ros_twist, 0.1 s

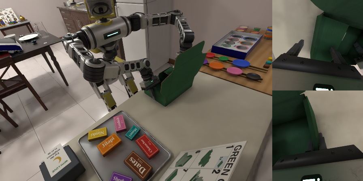R 431 16 23, 42 0 -91, -2 -100 -1, 10. L 430 263 85, 3 -17 -98, -2 -98 17, 90. Base. Camera 864 -435 604, -62 45 -64, 65 75 -10

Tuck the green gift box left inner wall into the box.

right_twist: {linear: {x: 0.000, y: 0.000, z: 0.000}, angular: {x: 0.00, y: 0.00, z: 0.00}}
right_gripper: {position: 0.010}
left_twist: {linear: {x: 0.001, y: -0.024, z: -0.055}, angular: {x: 0.41, y: -0.40, z: 0.00}}
left_gripper: {position: 0.076}
cmd_vel: {linear: {x: 0.000, y: 0.000}, angular: {z: 0.00}}
